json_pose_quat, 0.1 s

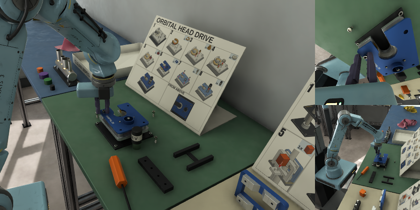R 391 278 66, 0 0 -100, 97 -24 0, 15. Base. Camera 221 -458 542, 36 77 -52, 92 -40 5
{"arm": {"position": [0.391, 0.278, 0.066], "rotation": [0.002, 0.788, 0.616, 0.000], "gripper": 0.015}, "base": [0.000, 0.000, 0.000]}

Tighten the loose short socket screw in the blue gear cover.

{"arm": {"position": [0.392, 0.279, 0.069], "rotation": [0.002, 0.749, 0.663, 0.000], "gripper": 0.023}}
